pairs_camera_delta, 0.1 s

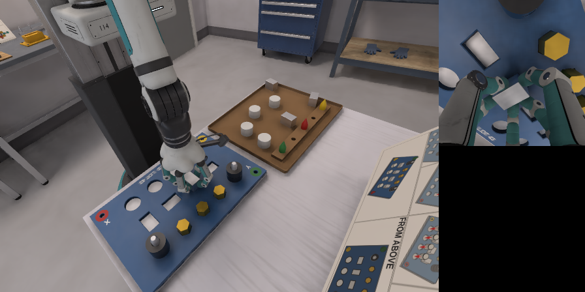R -77 89 587, 8 70 71, -67 57 -48, 23, tips 0 -21 145, 27 -9 145, 9 16 144, -9 16 144, -26 -9 145. Camera 513, -8 -70 -71

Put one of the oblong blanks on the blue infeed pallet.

position x=+0 y=+1 z=+2 grip=-15 thumb thumb_x=+0 thumb_y=+24 thumb_z=-16 index index_x=-32 index_y=+12 index_z=-21 middle middle_x=+2 middle_y=-28 middle_z=-15 ring ring_x=-1 ring_y=-28 ring_z=-15 little little_x=+32 little_y=+10 little_z=-21
